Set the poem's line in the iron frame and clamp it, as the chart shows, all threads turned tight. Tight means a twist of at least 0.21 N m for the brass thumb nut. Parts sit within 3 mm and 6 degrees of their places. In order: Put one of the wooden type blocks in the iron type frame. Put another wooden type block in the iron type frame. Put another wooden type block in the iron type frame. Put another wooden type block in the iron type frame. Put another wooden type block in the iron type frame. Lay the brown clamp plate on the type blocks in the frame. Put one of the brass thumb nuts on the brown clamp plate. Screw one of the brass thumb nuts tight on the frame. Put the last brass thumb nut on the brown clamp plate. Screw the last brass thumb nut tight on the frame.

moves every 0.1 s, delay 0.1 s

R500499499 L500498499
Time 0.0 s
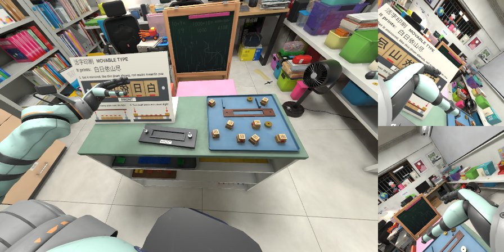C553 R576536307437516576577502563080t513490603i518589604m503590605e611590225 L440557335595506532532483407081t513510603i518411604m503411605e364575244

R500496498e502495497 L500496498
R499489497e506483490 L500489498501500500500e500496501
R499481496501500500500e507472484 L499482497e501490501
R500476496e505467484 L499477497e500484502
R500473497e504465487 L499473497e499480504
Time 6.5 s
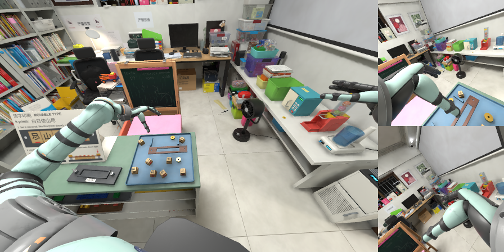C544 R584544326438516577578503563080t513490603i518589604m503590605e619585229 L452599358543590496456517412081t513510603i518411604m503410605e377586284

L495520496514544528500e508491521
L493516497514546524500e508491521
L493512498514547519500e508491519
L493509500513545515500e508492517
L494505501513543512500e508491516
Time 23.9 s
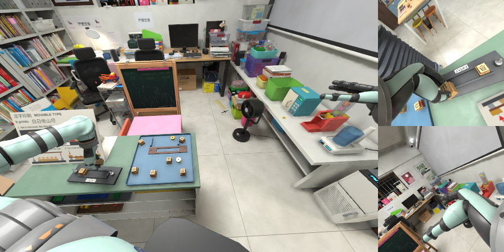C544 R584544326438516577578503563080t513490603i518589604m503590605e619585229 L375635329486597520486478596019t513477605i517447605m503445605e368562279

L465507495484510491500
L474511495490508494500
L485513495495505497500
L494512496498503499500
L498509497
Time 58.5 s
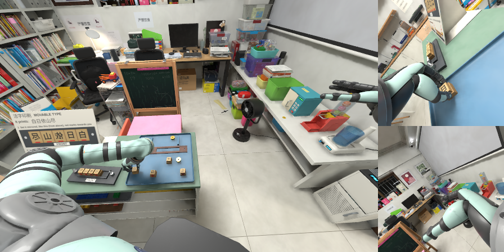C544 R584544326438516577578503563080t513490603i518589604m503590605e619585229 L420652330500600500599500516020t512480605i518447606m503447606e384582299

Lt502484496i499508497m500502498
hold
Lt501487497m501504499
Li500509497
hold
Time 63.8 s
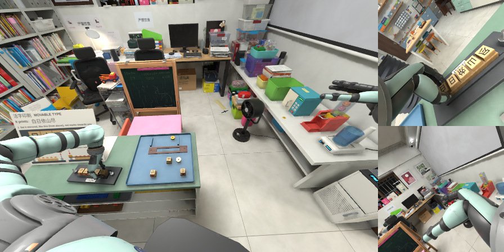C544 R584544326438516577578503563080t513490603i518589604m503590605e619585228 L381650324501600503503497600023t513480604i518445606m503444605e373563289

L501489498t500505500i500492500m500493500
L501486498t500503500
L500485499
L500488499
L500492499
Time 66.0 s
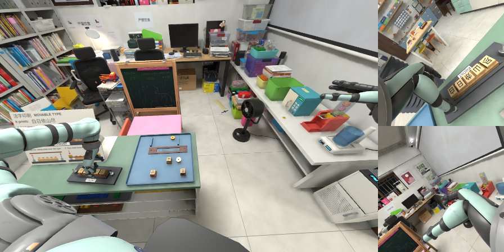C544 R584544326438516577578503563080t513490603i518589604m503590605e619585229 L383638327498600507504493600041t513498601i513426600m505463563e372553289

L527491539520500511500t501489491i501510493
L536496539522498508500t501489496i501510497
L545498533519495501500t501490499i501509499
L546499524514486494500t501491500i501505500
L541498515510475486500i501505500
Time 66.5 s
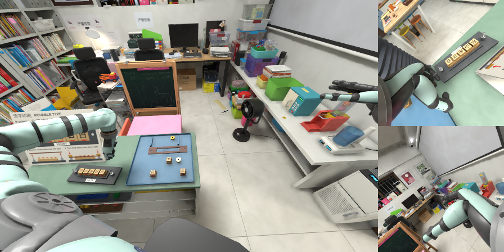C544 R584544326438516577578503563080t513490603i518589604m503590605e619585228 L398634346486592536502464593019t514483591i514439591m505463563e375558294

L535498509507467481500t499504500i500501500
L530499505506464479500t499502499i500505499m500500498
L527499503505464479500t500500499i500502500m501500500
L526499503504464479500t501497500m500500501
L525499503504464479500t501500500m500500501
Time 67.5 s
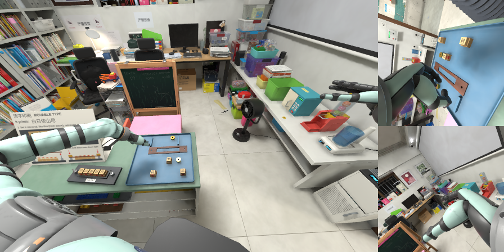C544 R584544326438516577578503563080t513490603i518589604m503590605e619585229 L432634355497591541400496502010t514477590i515445591m505463562e371563286

L523500502494465482500e501525493
L525499502492464482500e505552484
L524500503490462485500e514568481
L522501505489461488500
L522503505488461491500
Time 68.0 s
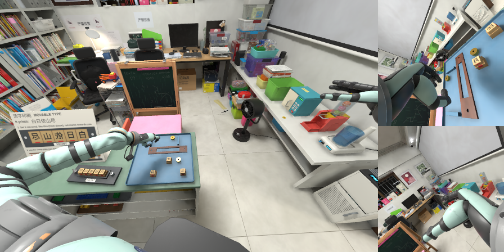C544 R584544326438516577578503563080t513490603i518589604m503590605e619585229 L446635357502597526425518437011t514477590i515444591m505463563e377589280

L524507505487462493500
L523510505488464496500
L520513504489467499500
L516516502491472500500
L510516500494479501500
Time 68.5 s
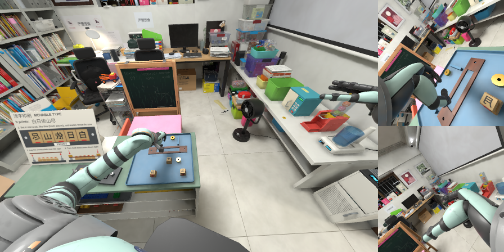C544 R584544326438516577578503562080t513490603i518589604m503590605e619585228 L457641359501600504483504402011t514477590i515444591m505463563e400611285

L504514499497485501500
L501511498499490501500
L500508498500495501500
L499506499500498500500
hold
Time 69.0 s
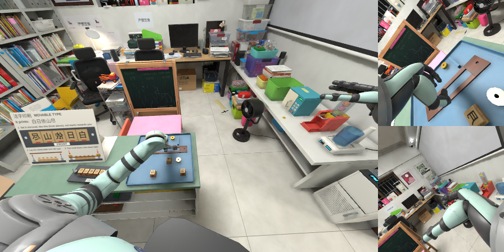C544 R584544326438516577578503563080t513490603i518589604m503590605e619585229 L459647359500600500503500400011t514477590i515444591m505463563e406616285

hold
L500499499
hold
hold
L500504498
L500509497
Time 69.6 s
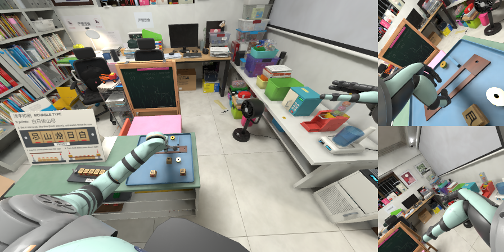C544 R584544326438516577578503563080t513490603i518589604m503590605e619585229 L459649359500600500504500400011t514477590i515444591m505463563e407616284

L499513497
L499516498
L499516499
L500515499
L500512499
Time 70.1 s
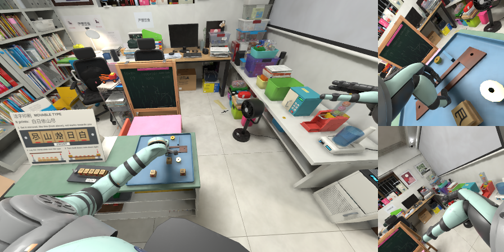C544 R584544326438516577578503563080t513490603i518589604m503590605e619585229 L459658358500600500504500400011t514477590i515444591m505463563e407617282

L499508499
L499505499
L500502499
hold
hold
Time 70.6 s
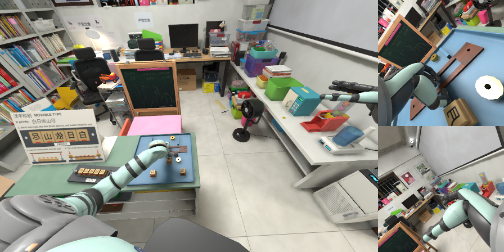C544 R584544326438516577578503563080t513490603i518589604m503590605e619585229 L459660359500600501504501400011t514477590i514444591m505463563e407617282

Li500501501
hold
Lt500498500i500502501
Lt501495500i501505500
hold
Lt500497500i500505500
Li500505500
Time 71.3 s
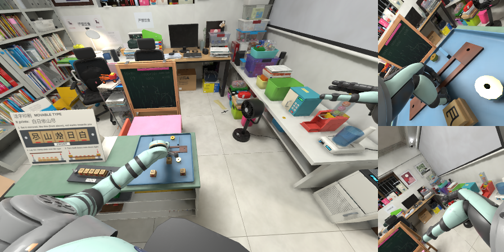C544 R584544326438516577578503563080t513490603i518589604m503590605e619585229 L459661358500600501504501400004t515473590i515448591m505463563e407617282

Lt500499500
Lt500503500i500501500
Lt501497497i501505497m500500499
Lt501490494i502510494m500500497
Lt502485492i503514491
Li503513492m500500497
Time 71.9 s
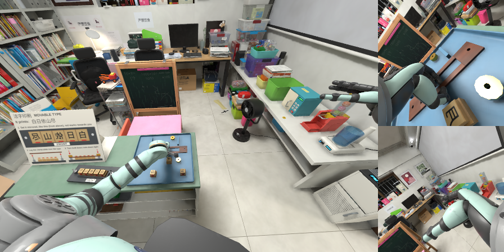C544 R584544326438516577578503563080t513490603i518589604m503590605e619585229 L459661358500600500504500400002t515472589i515451590m505463561e407617282

Lt502485493i503515492m500500497
hold
Lt501484492i503515491m500500497
hold
L499499499
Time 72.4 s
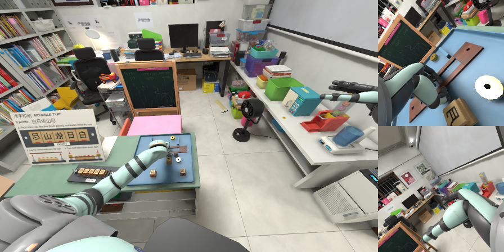C544 R584544326438516577578503563080t513490603i518589604m503590605e619585229 L459661358500600500504500400002t515472590i516452591m506463557e407617282

L499493499m500500498
L499484500
L499470500
L497459498t502485491i503515489m500499498e496495508
L486452494500501500500
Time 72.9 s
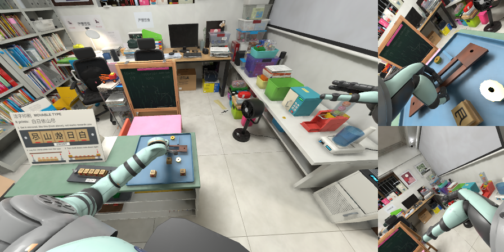C544 R584544326438516577578503563080t513490603i518589604m503590605e619585228 L459651358500600500504500400002t514471590i516452592m506463554e406616283

L473451489500502500500
L458463483499502501500
L445479478499502501500
L440490476500503500500
L439496475500503500500
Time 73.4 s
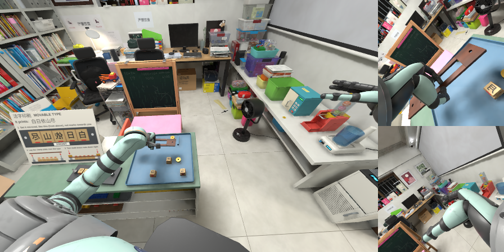C544 R584544326438516577578503563080t513490603i518589604m503590605e619585228 L441633351500600500501500400002t514472590i515452592m506462553e391609276

L439498476499502501500
L439499476499502501500
L440499476500503500500e481474451
L440499476500503500500e487476453
L440499476500502501500e491476459
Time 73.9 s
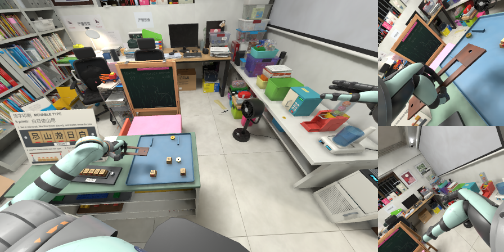C544 R584544326438516577578503563080t513490603i518589604m503590605e619585229 L408633338500600500495500400002t515471590i515452591m506462553e374594249

L441500476500502501500e494478464
L444503477500502500500e497481470
L448506479500502501500e500487477
L459511483
L471517488
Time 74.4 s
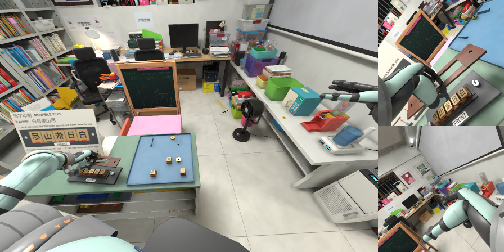C544 R584544327438516577578502563080t513490603i518589604m503590605e619585229 L374635325500600500491500400002t515471590i515452591m506462553e371583230

L483520493
L494519497500501500500
L499515499
L501511499
L501506499
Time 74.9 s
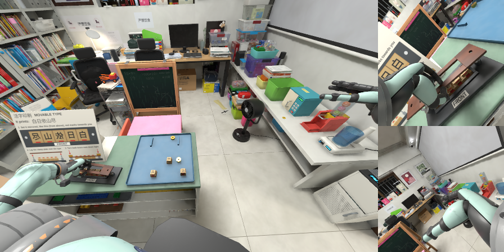C544 R584544327438516577578503563080t513490603i518589604m503590605e619585229 L368645323500600500490500401002t515472590i515452591m506462553e373587229

L500502500
L500500500
hold
L501499499
hold
L500498499
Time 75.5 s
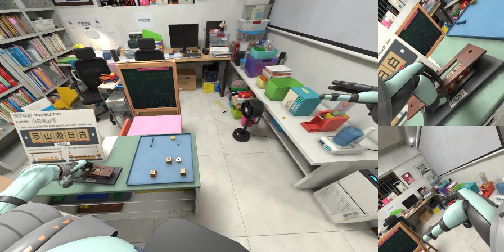C544 R584544327438516577578503563080t513490603i518589604m503590605e619585229 L368648323500600500490500401002t515472590i515452591m506462553e374588230

hold
hold
L500498499500499500500
hold
L500498498500499498500
L501498498500498497500
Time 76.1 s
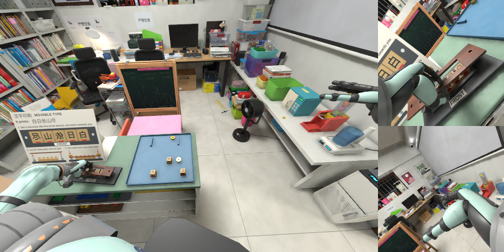C544 R584544327438516577578503563080t513490603i518589604m503590605e619585229 L368647323501600500491500400002t515472590i515452591m506462553e374588230

L501498498499498498500
L500498497499498498500
hold
L500499499500499499500
hold
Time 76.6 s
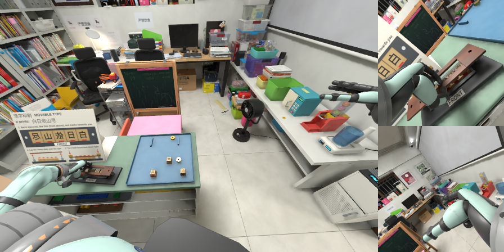C544 R584544327438516577578503563080t513490603i518589604m503590605e619585229 L368647322505600499494499400002t515472590i515452591m506462553e374588229

L500498499
hold
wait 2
L501499499500501499500
hold
L501500499500501499500
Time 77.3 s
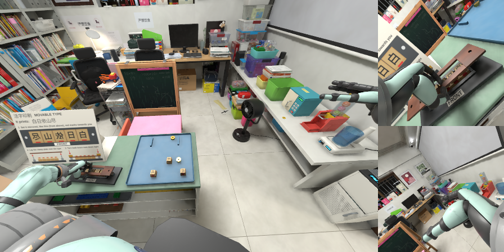C544 R584544327438516577578503563080t513490603i518589604m503590605e619585229 L368648322506600499493499400002t515472590i515452591m506462553e374587229

hold
L500500500
L500500500
L500501499
L500501499
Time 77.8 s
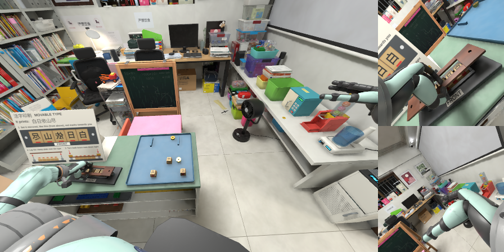C544 R584544327438516577578503563080t513490603i518589604m503590605e619585229 L368649322506600498493499400002t515472590i515452591m506462553e374588230

L500501499
L500501499
hold
L501499499
hold
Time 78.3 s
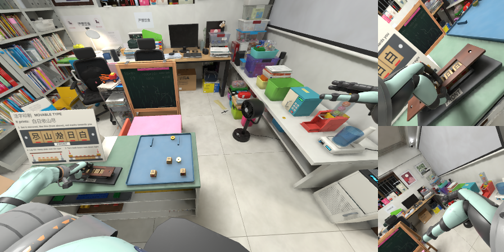C544 R584544327438516577578503563080t513490603i518589604m503590605e619585229 L368650322506600498493499400002t515472590i515452591m506462553e374589230

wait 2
L500499499t501492496i501508495
Lt499500500i500501500
Lt500501500i500499500
Lt500502500i500498500
L500497499t500503500i500498500
